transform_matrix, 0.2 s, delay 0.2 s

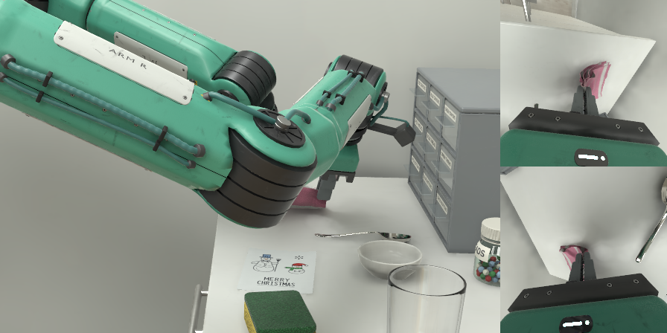R 736 -254 44, 24 41 -88, -61 -64 -46, 3. L 680 -205 48, 50 13 -86, 63 63 46, 3. Camera -222 -1051 440, 68 68 -28, 71 -70 2
right matrix: 0.755 -0.611 0.236 0.736 -0.648 -0.642 0.410 -0.254 -0.099 -0.462 -0.881 0.044; gripper: 0.003
left matrix: -0.599 0.628 0.497 0.680 0.767 0.627 0.133 -0.205 -0.228 0.461 -0.858 0.048; gripper: 0.003

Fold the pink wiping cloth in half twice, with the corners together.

right matrix: 0.755 -0.610 0.240 0.728 -0.648 -0.639 0.414 -0.264 -0.099 -0.468 -0.878 0.027; gripper: 0.005
left matrix: -0.598 0.626 0.501 0.672 0.769 0.623 0.141 -0.214 -0.224 0.469 -0.854 0.032; gripper: 0.000
